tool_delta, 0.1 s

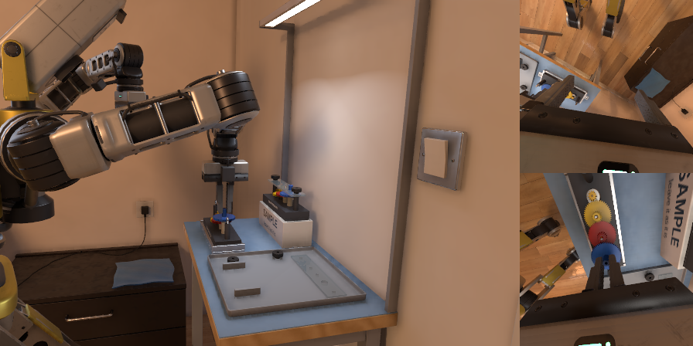R -82 270 948, 0 100 0, 96 0 28, 11. L -340 104 1020, 0 100 0, -60 0 80, 110. Base. Camera 1168, 1 18 98, 100 -3 0

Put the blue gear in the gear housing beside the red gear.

R500500509500500500490 B500500500
